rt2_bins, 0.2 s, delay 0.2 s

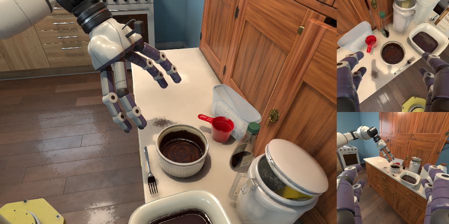R 654 -117 338, 18 98 -11, 98 -17 11, 202, tips 29 -117 235, 29 116 235, -29 116 235, -29 -116 235. L 720 488 231, 60 3 -80, 5 -100 0, 194, tips 30 110 234, 29 -110 235, -29 -109 234, -29 109 234. Camera 993 70 631, -34 65 -67, 88 47 1

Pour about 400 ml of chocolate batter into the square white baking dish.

1 128 128 128 128 128 128 0 128 128 128 128 128 128 128 128 128 128 128 128 128 128 128 128 128 128 10 128 128 128 128 128 128 128 128 128 128 128 128
